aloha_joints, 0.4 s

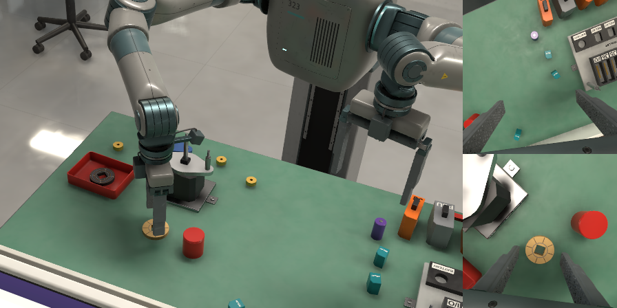R joints 98 9 -106 66 -77 80 -84, 720 -23 45, 0 0 -100, 66 75 0, 74. L joints 119 54 -98 96 108 -103 43, 582 371 265, 0 0 -100, 0 100 0, 128. Torso joints 615. Camera 1545 633 1051, -68 -40 -62, -56 83 8
[2.074, 0.946, -1.715, 1.674, 1.887, -1.795, 0.744, 1.00, 1.703, 0.158, -1.846, 1.146, -1.349, 1.394, -1.469, 0.58, 0.615]

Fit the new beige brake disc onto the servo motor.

[2.073, 0.946, -1.715, 1.674, 1.887, -1.795, 0.744, 1.00, 1.694, 0.154, -1.869, 1.145, -1.345, 1.367, -1.471, 0.58, 0.615]
